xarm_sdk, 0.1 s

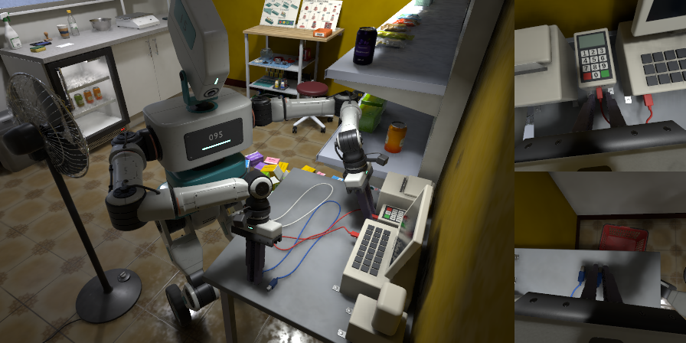R 502 -97 23, 25 -22 -94, -92 -35 -16, 12. L 527 328 45, 35 17 -92, 44 -90 0, 26. Base. Camera 973 -397 745, -69 46 -56, 56 83 -2
right.set_servo_cartesian([501.8, -97.3, 23.2, -170.5, -17.0, -72.3])
right.set_gripper_position(79)
left.set_servo_cartesian([526.8, 327.7, 44.8, 180.0, -22.7, 26.2])
left.set_gripper_position(171)
base.move(0.0, 0.0, 0.0)

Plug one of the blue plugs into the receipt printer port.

right.set_servo_cartesian([501.6, -95.8, 28.7, -170.2, -17.0, -72.1])
right.set_gripper_position(0)
left.set_servo_cartesian([523.1, 325.9, 49.8, 179.8, -22.4, 26.2])
